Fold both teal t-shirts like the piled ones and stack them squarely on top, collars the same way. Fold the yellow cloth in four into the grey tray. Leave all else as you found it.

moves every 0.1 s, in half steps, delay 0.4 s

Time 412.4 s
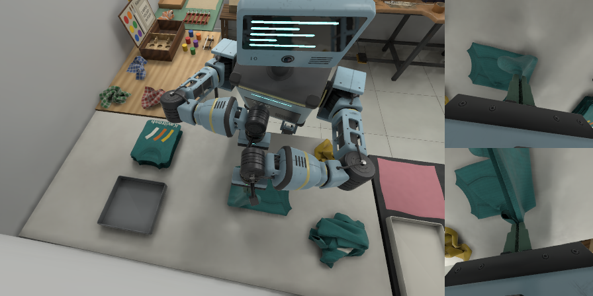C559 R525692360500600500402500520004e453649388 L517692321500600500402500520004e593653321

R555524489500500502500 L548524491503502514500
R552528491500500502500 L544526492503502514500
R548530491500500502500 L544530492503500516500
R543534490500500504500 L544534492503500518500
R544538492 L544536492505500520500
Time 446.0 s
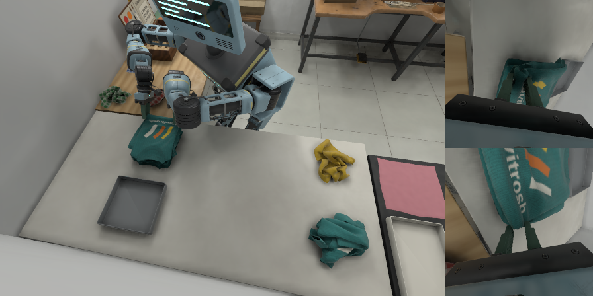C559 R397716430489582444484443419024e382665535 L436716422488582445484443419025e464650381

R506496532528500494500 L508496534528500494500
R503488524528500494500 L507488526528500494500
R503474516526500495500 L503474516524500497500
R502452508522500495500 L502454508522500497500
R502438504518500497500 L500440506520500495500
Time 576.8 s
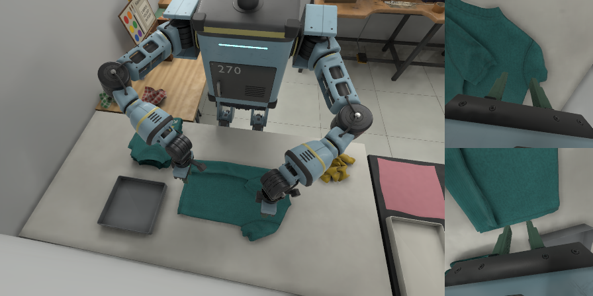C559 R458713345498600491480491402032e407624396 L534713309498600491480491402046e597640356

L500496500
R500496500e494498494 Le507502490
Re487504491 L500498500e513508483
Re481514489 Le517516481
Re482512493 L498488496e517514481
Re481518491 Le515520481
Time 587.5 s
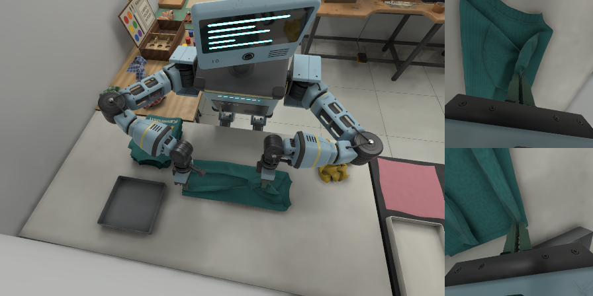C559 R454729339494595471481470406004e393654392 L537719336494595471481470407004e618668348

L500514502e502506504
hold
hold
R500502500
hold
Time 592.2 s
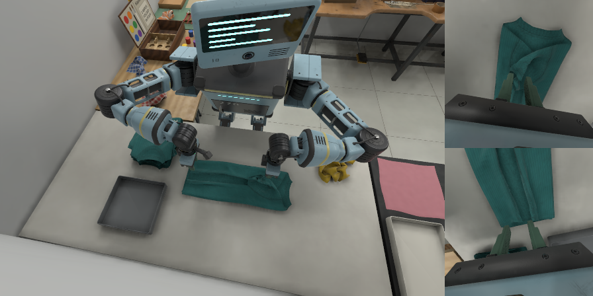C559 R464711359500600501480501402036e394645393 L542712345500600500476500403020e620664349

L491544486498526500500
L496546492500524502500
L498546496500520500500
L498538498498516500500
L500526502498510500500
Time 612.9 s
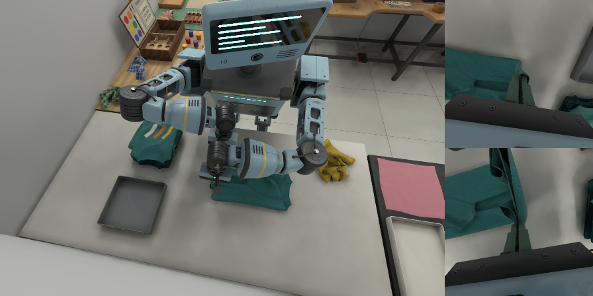C559 R495705368490599491402492520003e425633377 L488704330489599491402491520004e570664338

B500536499
B500534499
B500531500
B500528500
B500525499
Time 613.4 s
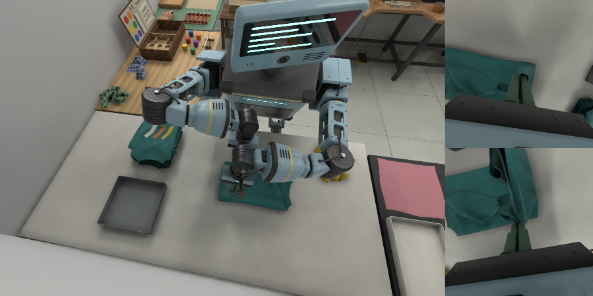C559 R515705364489599491402491520003e445633373 L507704326489599491403491521004e589664334

B500521499
B500517500
B500512500
B500507500
hold
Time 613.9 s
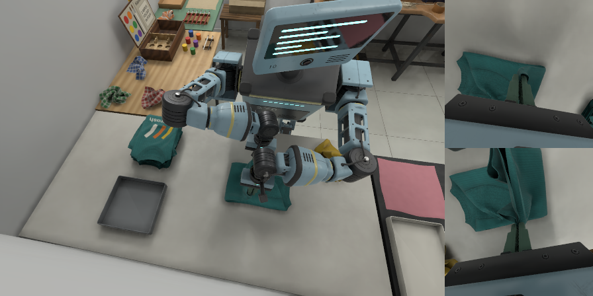C559 R531705360489599491403491521003e461633370 L523704323489599491403491521004e605664331

hold
hold
hold
hold
hold
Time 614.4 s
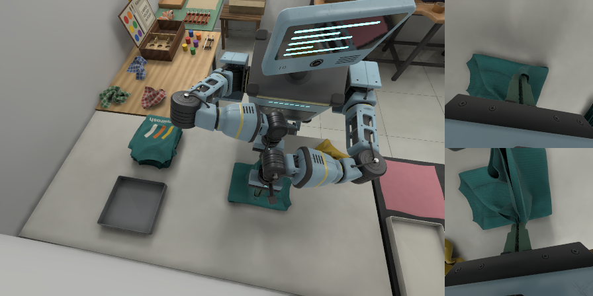C559 R536705359489599491403491521003e466633369 L528704322489599491403491521004e611664329

hold
hold
Re498512496
Re493536490
Re491554486
Re491562486
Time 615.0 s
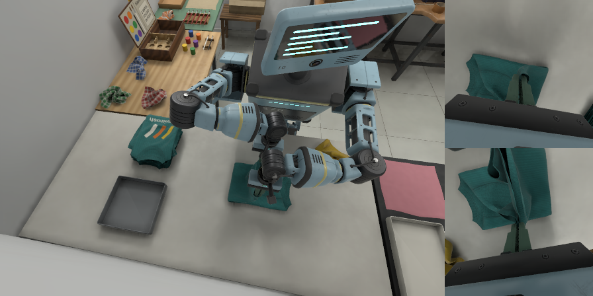C559 R536705359489599491403491521003e466633369 L528704322489599491403491521004e610664329

Re495560486
R500502502e501562488
Re503560490
R504504500502500504500e511546487 L506504500502500502500
R514506497502500506500 L514504499502500506500
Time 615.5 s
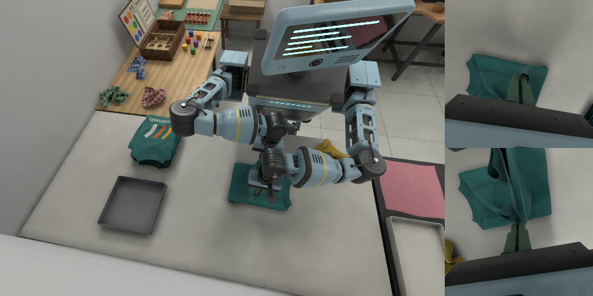C559 R536704359490599491402492521003e464643367 L528704322489599491403491521004e611664329

R524516499505500510500 L526516501505500510500
R534520496505500514500 L534518498507500514500
R538524496507502518500 L540526498507500516500
R538524496507502518500 L540526496507502518500
R538526496505500516500 L538526496507502518500
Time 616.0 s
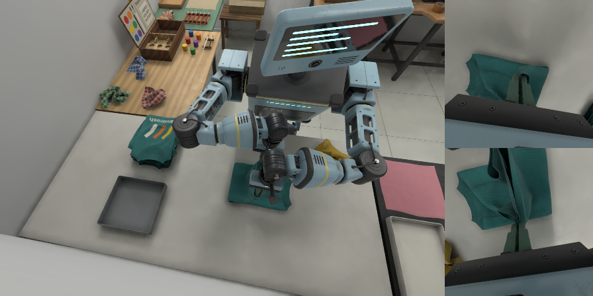C559 R537705359488599492403490521003e467656363 L530705322488599492403489521004e613666329

R536528496505500518500 L536528496505500518500
R534528494505500518500 L534528496503500518500
R534528494503500520500 L534528494505500518500
R532530494503502520500 L532530494505502520500
R532532494503502520500 L532532494503502522500e565530524
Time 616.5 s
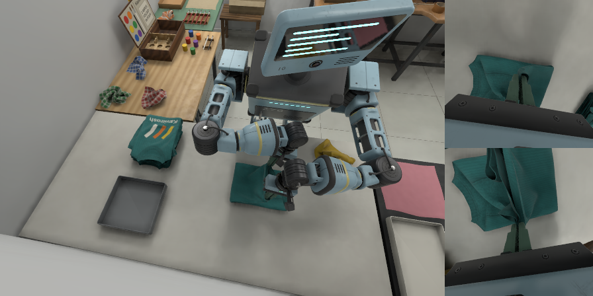C559 R547711358473596498405474520003e484657357 L540711321473596498406474520004e630675328

R530534492503500520500 L532534494503500520500
R530534494503500520500 L530534494505500520500
R526534495503500518500 L526534497505500518500
R524528495503500514500 L524528495503500516500
R514520497501500510500 L518522497501500512500
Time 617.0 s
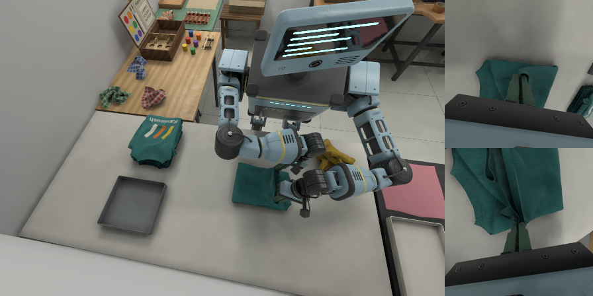C559 R556720356456590502412457520003e503660354 L548720319456590502412457520004e648684333

R506508500500500504500 L512518497500500508500
L506510498500500506500
L502504500
hold
hold
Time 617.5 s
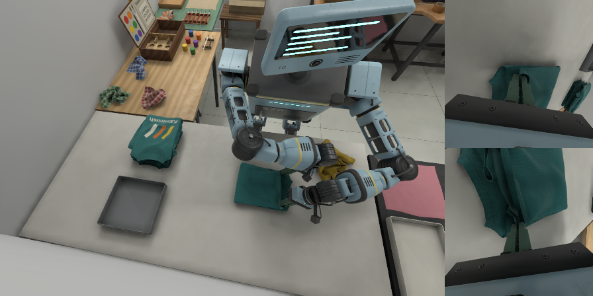C559 R562727355443582505420443518003e518665355 L555728318443582505420443518004e660691339

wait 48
R502500498500500498510 L500500500500500498503
R502502498500500498507e500488500 L500500498500500496506
R502502500500500496500e502486500
R502502500500500496504 L502498500500500496504
R502502500500500496500
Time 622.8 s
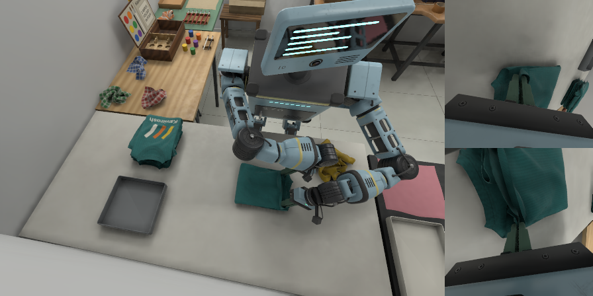C559 R563728355443582505420443518003e518665355 L556729318441581505421441518004e661693341

R504502500498500496500 L502500500500500496500
R512502497498500492500 L510500497498500492500
R522502495497500488500 L520500495497500486500
R532504494497500482500e502492500 L532502494497500480500
R536504492495498478500e498486498 L536502492497498476500
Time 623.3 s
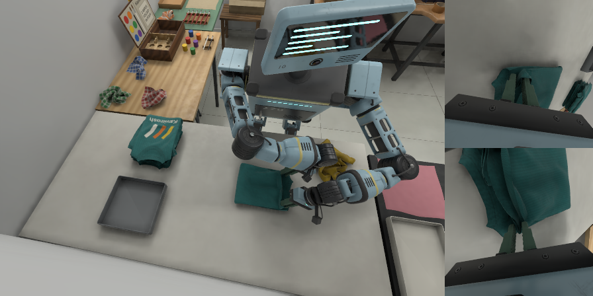C559 R563728355446584504418446518014e517663355 L556729318443582505419444518014e661691340

R530500492495498478500e492482498 L530500494497498476500
R522496495497500478504e482486497 L522496497497500476504
R516488497497500480500 L514486497497500478500
R510480499497500482504 L510480497497500480506
R506470498497500484500 L506470498497500484500
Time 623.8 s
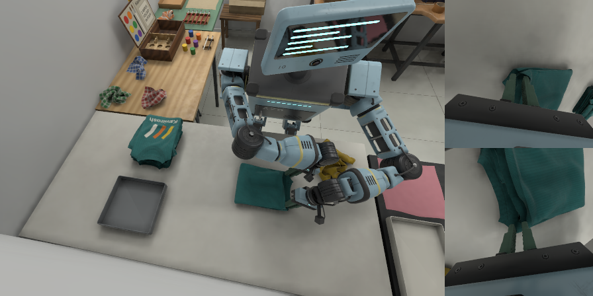C559 R570729353457590502411458520014e517662354 L562729316456590502412456519014e660688338

R504472500497498488500 L504472500497500486500
R502476500498498492500 L502476500497500490500
R500480500500500494505 L500480500500500492505
R490484503500500494500 L490484503500500494500
R478484503498500492506 L478484503498500494506
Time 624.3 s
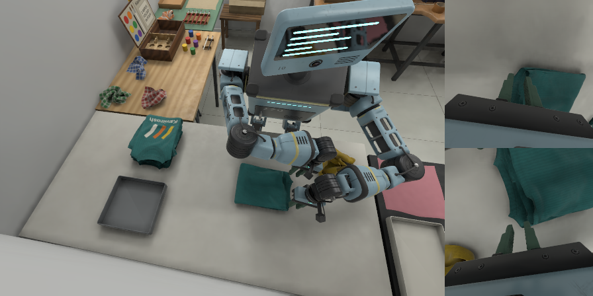C559 R573725352474596499405475521022e511658354 L566725315473596499406474520022e656682334

R466480506495500490500 L464480506495498490500
R456476508495500488505 L454474507495498486505
R453472511495500486500 L450472507495500484500e427466482
R453472511495498484505 L450474507495500484505
R458474508495498486500 L456474506495500486500
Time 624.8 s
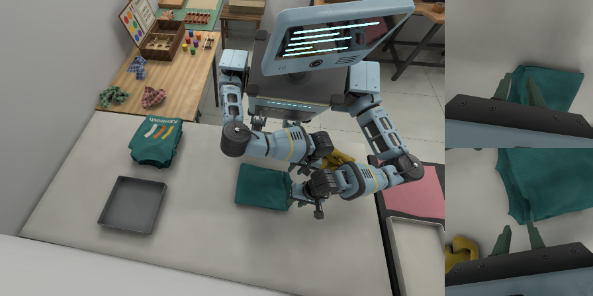C559 R572719353481598496404482520033e505655354 L565719316481598497404482520033e650678332

R462478508497500490500 L464480508495500488500
R472484506498500492500 L472482506496500492500
R482490503498500494500 L480488503498498496500
R492494500 L490494501
R498498500500500500503 L498498500500500498500
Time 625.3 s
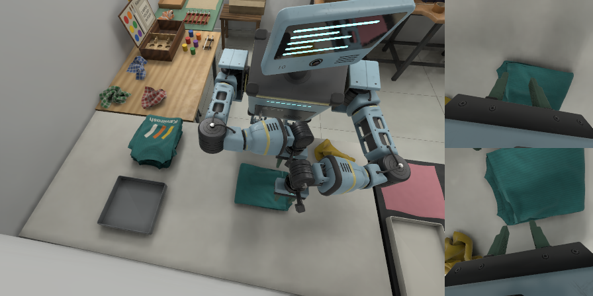C559 R560712355494599491402495520043e486652357 L552712318494600492402496520043e632671328

L500500500
hold
hold
hold
hold
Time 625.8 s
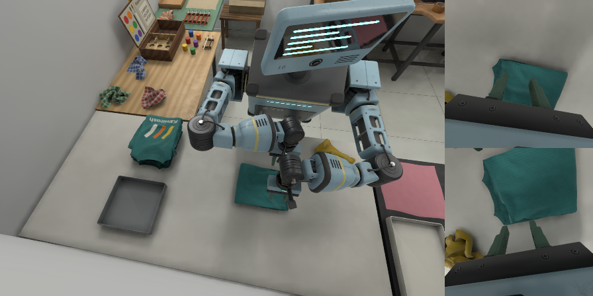C559 R555709356498599490402500520043e479651359 L548709319498600490402500519043e625668328

hold
R486500503500500498500 L486500503498500500503
R470500506498500496503 L472500506498500496506
R454502509496500494500 L454502509496500494500
R445504511496500492500 L444504509494500492500
R443504511496500492500 L444504509494500492500
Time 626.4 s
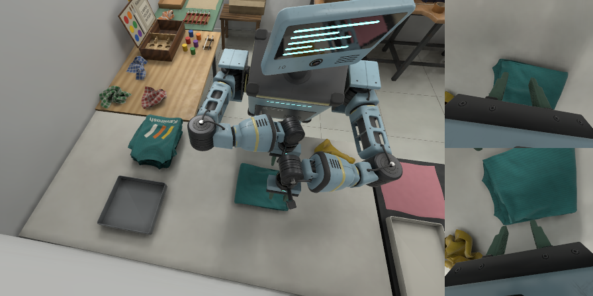C559 R555710356498599490402500520046e479651359 L547709319499600490402501519044e625668328

R443504511496498494503 L447504511496500494503
R447506511496498494500 L449506511496500494500
R451508511496500494500 L450508509496498494500
R452510509 L452510509
R454512509498500498500e452504541 L456512508498500498500
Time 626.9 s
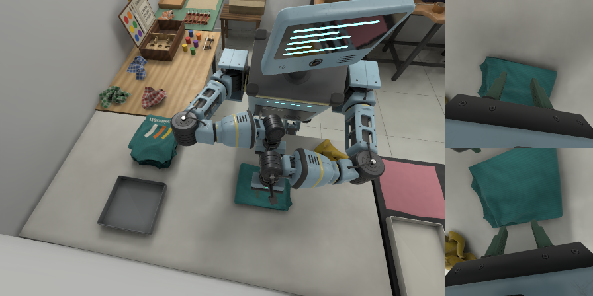C559 R542710359504599486402507520052e464654365 L534710321504599486402507519053e611666329

R458514508498500498500 L460512506498500498500
R458514508 L460514506498500498500
R460520506 L460520506e461500520
R462528508 L464528506e465502518
R466540506 L470538506
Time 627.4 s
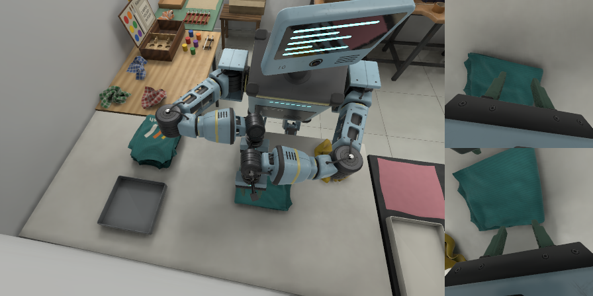C559 R529713362508598483402511519052e448656377 L522713324509598484402512518052e596666334

R472548506 L476546505
R484550503 L486550503
R496550500 L496550500
R500548498e502522500 L500546500
R500542500 L500540500
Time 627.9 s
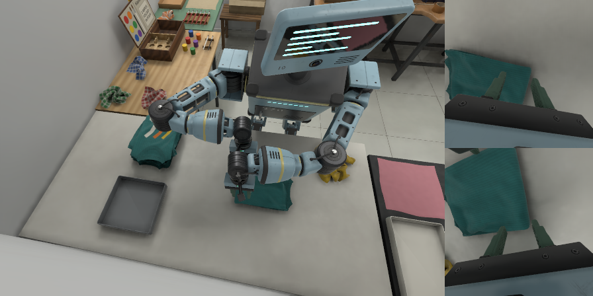C559 R519721364508598483403512519052e439661387 L512721326509598483402513518052e585667340

R500532500 L498530500
R500522500 L500522500
R500512500 L500512500
hold
hold
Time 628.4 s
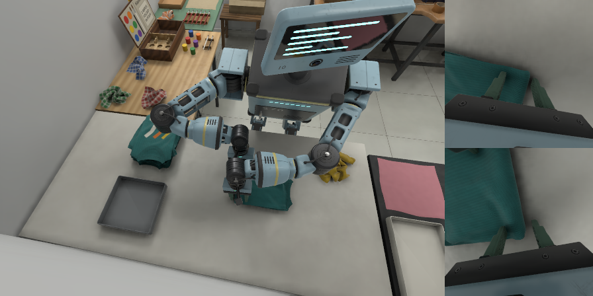C559 R518733364508598483403512519052e438668389 L511733326509598483402512518052e583674342

R506504500500500500495 L506504500500500500495
R512504497500500500489 L512504497500500500489
R512504497 L514504497
R508504500502500502493 L510504497500500502492
R508504500 L510504497
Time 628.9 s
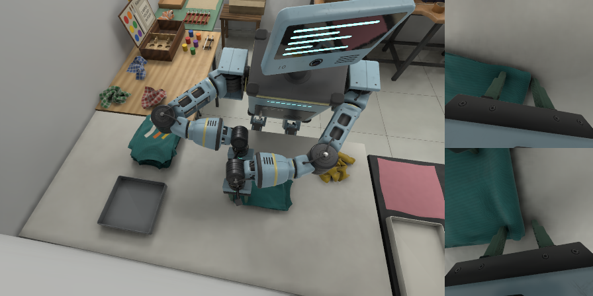C559 R518735364509598482403512519052e438670390 L511734326509598483403513518053e583675343

R506504498500500502492 L508504498502500500493
R508504498500500500500 L508504498
R508504500500500500493 L508504498500500500492
R508504500 L510504497
R506504500502500502492 L510504495500500502492
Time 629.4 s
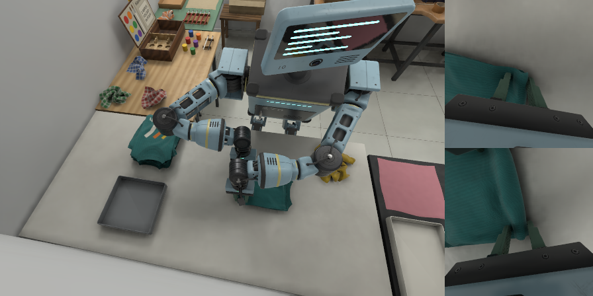C559 R521734363509598482403512519028e440671387 L514734326509598482403513519029e586675341

R508504498 L510504495
R508504498 L508506498500498500493
L506506498500498500493
L504506496500500500504
L504506496
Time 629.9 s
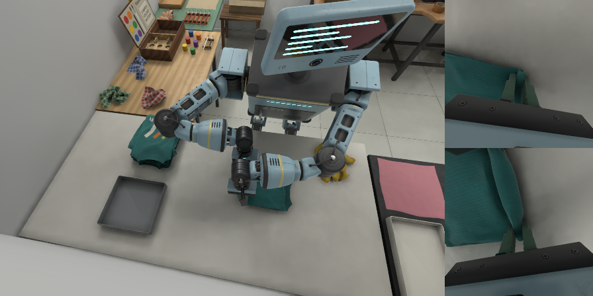C559 R522734363509598482403512519015e441671385 L516733326509598482403512519015e588675339

hold
R500500500500500500500 L500500500
hold
L500502498
hold
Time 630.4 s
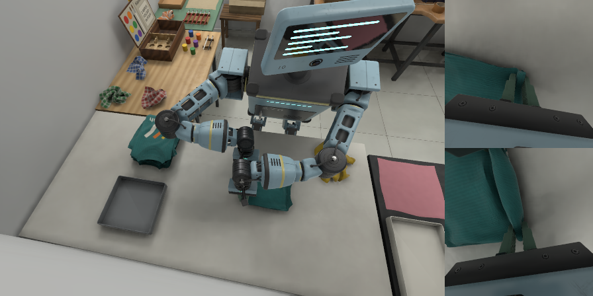C559 R523734362508598482403512519014e442671384 L516733326508598483403512519015e589675339

hold
R500504500500500500496 L504504498500500500495
R502506500500500500493 L504506498500500500493
R502506500502500500494 L504506498500500500494
R500506500502500500495 L504506498500500500495
L504506498500500500495
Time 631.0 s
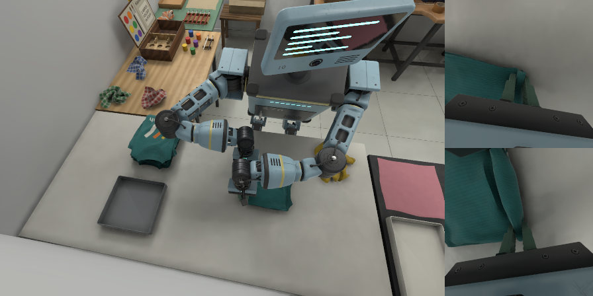C559 R523734362509598482403512519012e442671384 L516733326509598483403512519015e589675339

hold
hold
hold
hold
R504488500506500502500 L504490498506500500500
R508470500512500501500 L504472496512498501500
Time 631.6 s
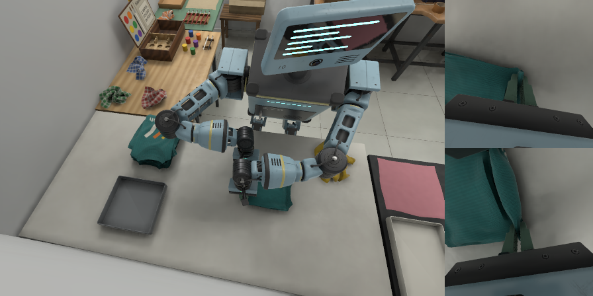C559 R523734362509598482403512519008e442671384 L516733326508598482403512519008e589676339

R512448497518498501500 L508450496518498503500
R514432497522498503500 L510434497520500503500
R516426499518498505500e526448470 L512426497516500505500
R516426499512498507500 L516428495510498507500
R516426497507496510500 L522428495507494510500
R518426495503492514500 L526426493503492512500
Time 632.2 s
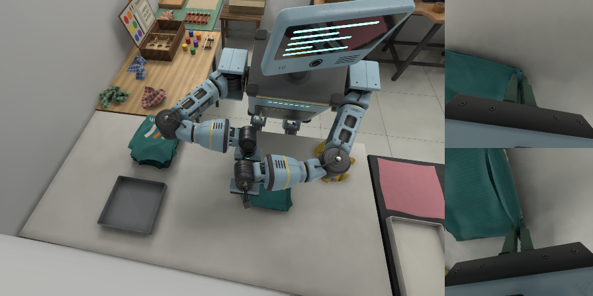C559 R525726362508599492402509520008e444668381 L518726325507599492402509520008e591673338

R520428493503488516500 L531428490501488514500e551470479
R520430493503486516500 L537428490503484516500
R516434491503482516500 L539432488503482516500
R512438491503480514500e539450486 L537438488503480514500
R506446492501480512500e530444496 L533446488501480512500
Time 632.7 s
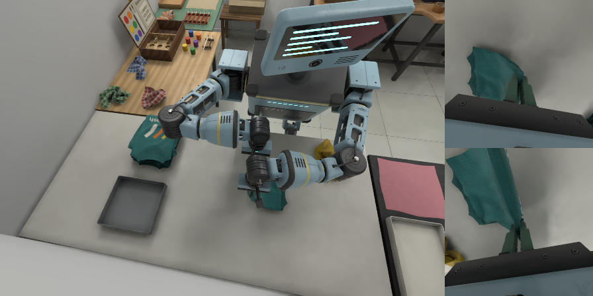C559 R529706361499600500401499515008e452654374 L523706324499600500401499516008e598667333

R501452490501480510500e520442505 L531454490501480510500
R499458488500480508500e512454507 L529458490500480508500
R497462486498480506500e511458509 L529462488498478506500e536474494
R495464484496478508500e511456513 L529464488498478506500e544464500
R495464484496476508500e513462509 L529464490496476508500e542470496
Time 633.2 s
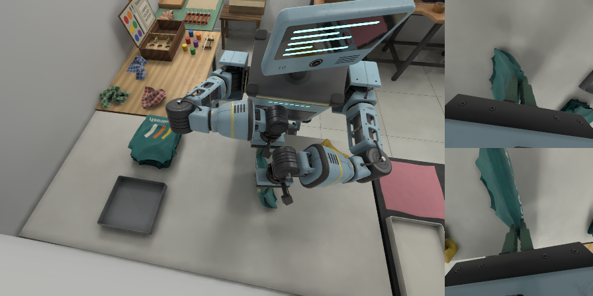C559 R532689358486599500401486498008e463640369 L533689320486599499401486498008e613661329

R497466482496474508500e510474505 L528466490496474508500e538482498
R495466478495474510500e511470509 L525468489496474508500
R495468476495474510500e509462516 L525470489494474508500
R495470476495472510500e509472512 L527472488495474510500
R495472474495472510500e506484506 L525472489495472510500
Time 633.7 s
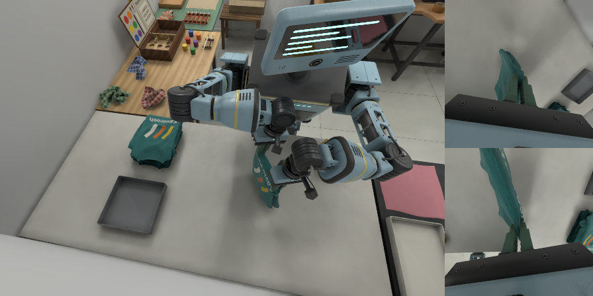C559 R531679354480598494405479478007e466628371 L541679318479598493405478478008e623654328

R495474474495472510500 L525474489497472510500
R492476472495472510500 L524476491497472510500
R492478472495474510500 L524478491497472510500
R494478472497474510500 L522478491496474508500
R494480472497474510500 L520480491496474508500
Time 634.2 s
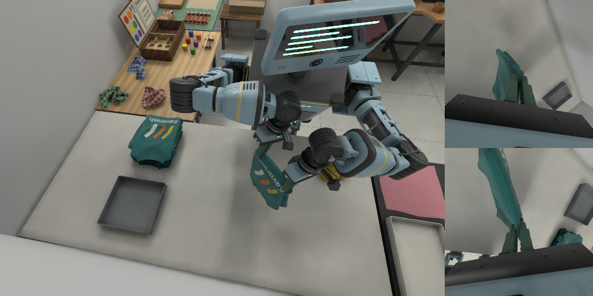C559 R530671347474595483416469456007e469621374 L548671314473595483416468457008e632651328

R494480472497474510500 L522480491496474508500
R494482472497474510500 L520482493496474508500
R494482470496474508500 L520482493496474508500
R496482468496474506500 L520482493496474506500
R498484466494474504500 L520484493496474504500
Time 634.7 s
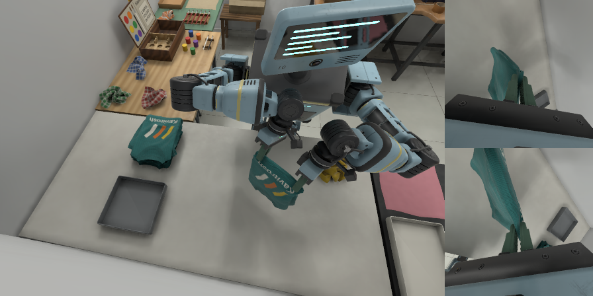C559 R528665340471592473432460438007e469620374 L554665312471592473432460438007e639650329

R498484466494474504500 L520484493494474502500
R498484464494474502500 L520484493494474502500
R500486462492474502500 L518484493494472502500e508470508
R500488462492474502500 L518488493494472500500e511458511
R500486462492474502500 L518486493494474500500e509460512
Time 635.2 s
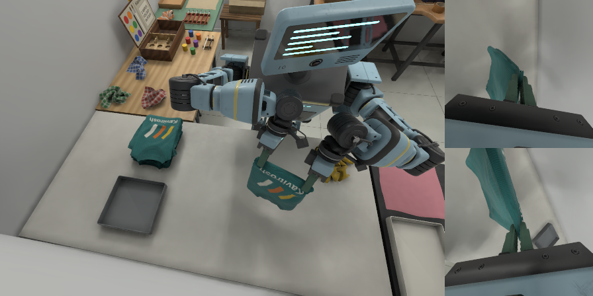C559 R528660331473589462452454426007e469620374 L559660310473589462452454426007e643647330

R502488460494472500500 L516488495494474500500e503466510
R502488458494472500500 L514488493494472500500e501460512
R502492458494474500500 L512492493494472500500e501458514
R502492460494474500500 L512490493494474500500e499460514
R502492460494474502500e492520492 L510492495496474502500e493474510
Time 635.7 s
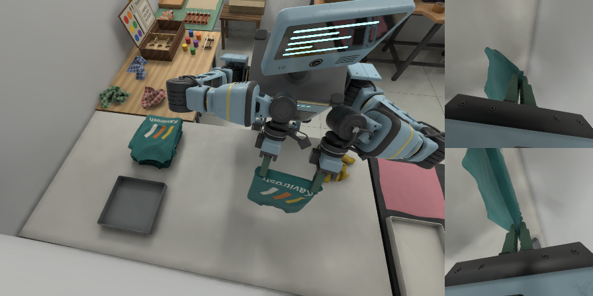C559 R528656321483585451472448419007e466622375 L564656308483586451472448419007e645640332

R502494460496474502500 L508494496498474502500e486482505
R504498458498474502500 L506496494498474500500e484476507
R504496458496474502500 L506496492498472500500e485468511
R506496460496474500500 L506494494498472502500e482474509
R506496458496474500500 L506496494498474500500
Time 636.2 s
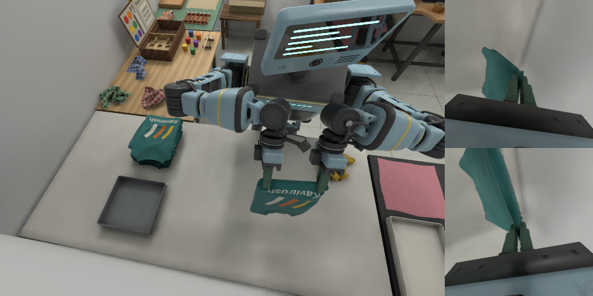C559 R529654310495583444493444417007e464626374 L566654306495583444493444417007e644630335

R507496456496474500500 L504496492498474500500
R507498456496474500500 L503498490496472498500e474478507
R509498455496472498500 L503498490496472498500e475468513
R510498457496472498500 L502496492496472498500e473476512
R510498461496476498500 L502498494498476498500e472488506
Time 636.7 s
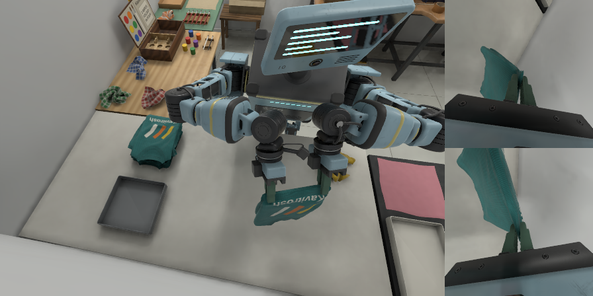C559 R531653299509582443514442420007e464630372 L568653304509582443514442420007e640624337

R508500465496480498500 L502500494498480498500
R506500472498484498500 L500498494498484498500
R503500480498488498500 L500500496498488498500
R501500490 L500500500500494498500
hold
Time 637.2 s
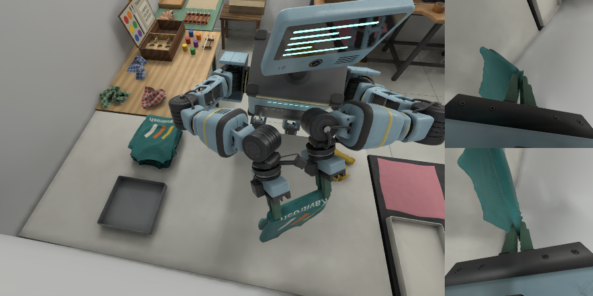C559 R534652288523580444532440427007e467634368 L568652302523579444532439427007e633619339

hold
hold
hold
hold
hold
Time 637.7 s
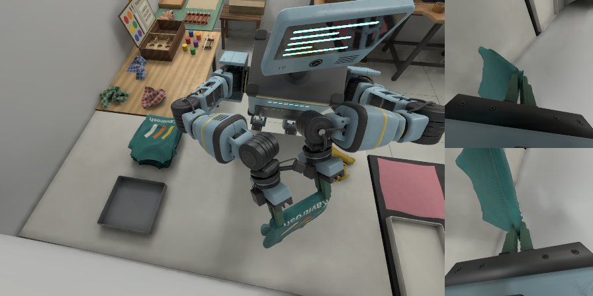C559 R535652284528579445537438430007e469636367 L568652301528579445536438430007e629619339

hold
hold
hold
hold
hold
